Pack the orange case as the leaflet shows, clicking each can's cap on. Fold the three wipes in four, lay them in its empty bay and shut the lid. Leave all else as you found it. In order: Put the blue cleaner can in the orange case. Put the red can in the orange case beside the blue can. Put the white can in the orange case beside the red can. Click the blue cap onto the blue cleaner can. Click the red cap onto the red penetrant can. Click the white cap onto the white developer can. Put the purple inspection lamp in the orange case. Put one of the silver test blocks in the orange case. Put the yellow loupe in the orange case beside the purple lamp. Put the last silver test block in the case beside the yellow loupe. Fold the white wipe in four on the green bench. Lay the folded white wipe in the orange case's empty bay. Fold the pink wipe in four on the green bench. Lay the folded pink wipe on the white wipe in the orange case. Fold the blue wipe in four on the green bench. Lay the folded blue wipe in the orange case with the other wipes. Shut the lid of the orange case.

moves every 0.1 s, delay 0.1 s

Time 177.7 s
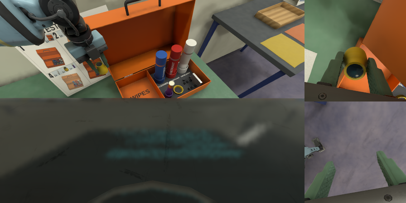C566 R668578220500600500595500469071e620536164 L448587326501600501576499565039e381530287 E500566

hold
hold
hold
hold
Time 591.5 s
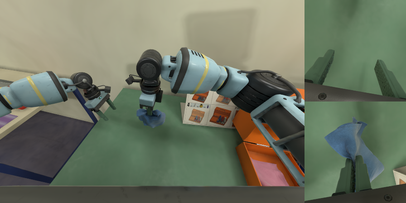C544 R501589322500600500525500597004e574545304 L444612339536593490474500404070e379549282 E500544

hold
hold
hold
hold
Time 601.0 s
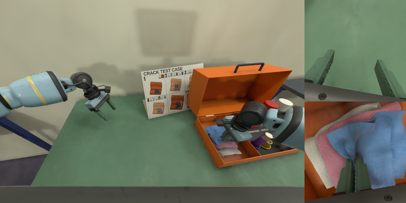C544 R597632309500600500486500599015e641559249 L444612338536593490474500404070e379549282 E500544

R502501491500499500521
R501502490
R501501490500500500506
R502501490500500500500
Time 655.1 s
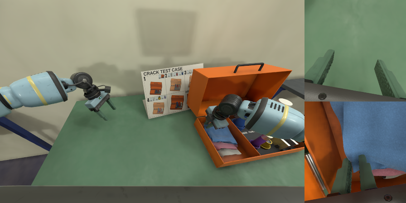C544 R585635332499599513514513402014e631567266 L444612339536593490474500404070e380549282 E500544

R500496503
R500494501
R500490500
R500486499500500500506
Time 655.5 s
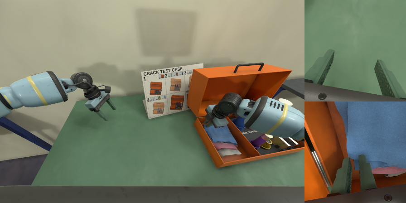C544 R585633333499599513514513402014e631566266 L444612339536593490474500404070e380549282 E500544

R501483497
R501481495500500500520
R502480493496500500500
R503480489492500499532
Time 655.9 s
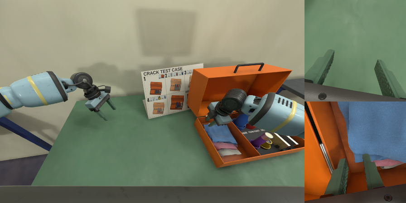C544 R585625331498599513514513402040e632563265 L444612339536593490474500404070e380549282 E500544

R504481485491500498500
R506483482492500498531
R506486481495500499500
R505489483
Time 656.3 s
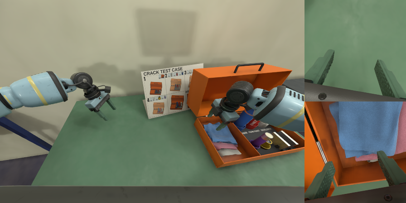C544 R587618326500600502514502401080e633560264 L444612339536593490474500404070e380549282 E500544

R503494489
R501498496499500500500
hold
hold
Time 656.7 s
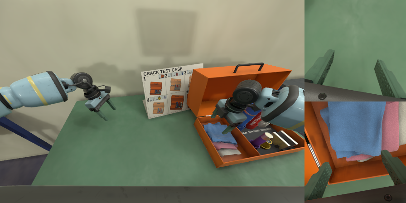C544 R588615321500600500514500401085e635559262 L444612339536593490474500404070e380549282 E500544

hold
R500502504502500500492
R500505508503500500476
R499507512504500501500
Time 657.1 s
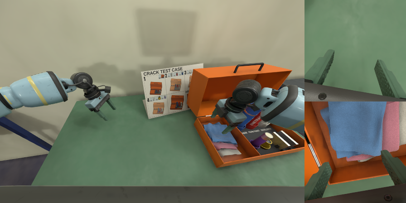C544 R588615322500600501514501401084e635559262 L444612339536593490474500404070e380549282 E500544

R499509515506500501475e499500502
R499509517507500501500
R499509516507500501489
R499512512505500501500
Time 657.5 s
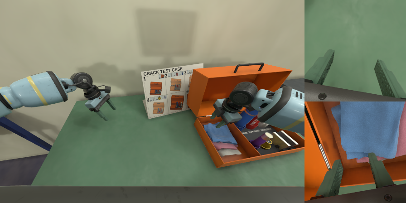C544 R588619328499600509514509401044e634560263 L444612339536593490474500404070e380549282 E500544

R499514508503500501496
R499513505
R500510503
R500505501
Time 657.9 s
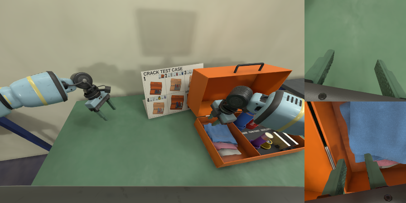C544 R588625332498599514514514402032e633563263 L444612339536593490474500404070e379549282 E500544

hold
hold
R501502500500500500497
R501504500500500500492
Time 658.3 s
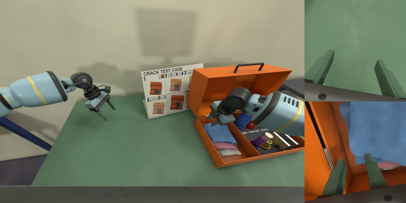C544 R588626332498599514514514402029e633563263 L444612339536593490474500404070e380549282 E500544

R501506500
R501508500
R501509500
R501509500
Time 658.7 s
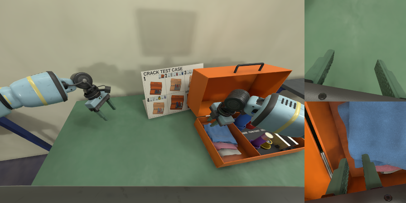C544 R588629332498599514514514402024e633564263 L444612339536593490474500404070e379549282 E500544

R500508501
R500508501
R500507501
R500505500
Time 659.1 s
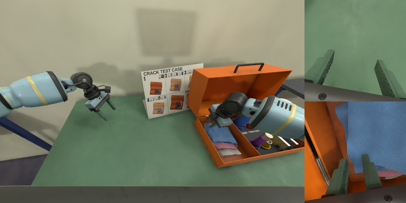C544 R589632332498599514514514402024e633565263 L444612339536593490474500404070e379549282 E500544

hold
R500501500
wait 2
R500500500500500500490
R500500500500500501476
